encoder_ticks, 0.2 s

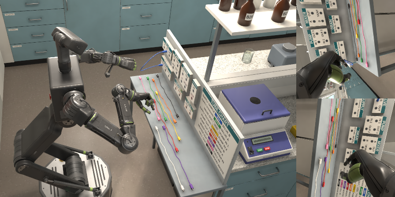R joints 56 34 -57 137 10 -111 3, 457 -173 147, 50 -63 -60, 79 62 0, 11, tips 15 28 124, 15 66 125, 7 43 74, -10 40 66, -21 39 60. L joints 45 46 -41 141 15 -103 -4, 454 247 149, 49 64 -59, -79 61 1, 11, tips 15 -28 124, 15 -65 125, 6 -44 74, -10 -40 66, -21 -39 60. Torso joints 369. Base. Camera -13 -1401 1373, 26 71 -66, 96 -28 7
2681,2437,1401,3610,2160,783,2083,11,15,28,124,15,66,125,7,43,74,-10,40,66,-21,39,60,2557,2575,1578,3653,2221,880,2004,11,15,-28,124,15,-65,125,6,-44,74,-10,-40,66,-21,-39,60,369,0,0,2048

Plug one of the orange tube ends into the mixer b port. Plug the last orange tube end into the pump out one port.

2686,2409,1386,3544,2127,784,2094,9,15,30,124,15,63,125,6,44,73,-10,40,66,-21,39,59,2534,2556,1542,3627,2149,872,2031,11,15,-28,124,15,-66,125,6,-44,73,-10,-40,65,-21,-39,60,369,0,0,2048
